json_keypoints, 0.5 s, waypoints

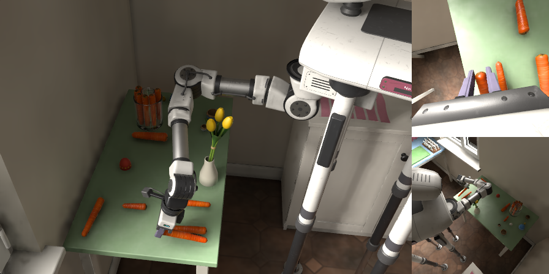R 514 427 68, 30 12 -95, 36 -93 0, 25. Base. Camera 60 1077 1161, 32 -68 -67, -89 -45 3
{"arm": {"points": [477.5, 412.7, 181.6, 505.9, 447.9, 68.2, 522.2, 405.8, 68.1]}, "base": [0.0, 0.0, 0.000]}

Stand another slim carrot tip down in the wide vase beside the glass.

{"arm": {"points": [477.0, 414.2, 255.4, 451.7, 427.5, 136.8, 467.3, 386.7, 137.0]}, "base": [-0.3, 0.3, 0.000]}
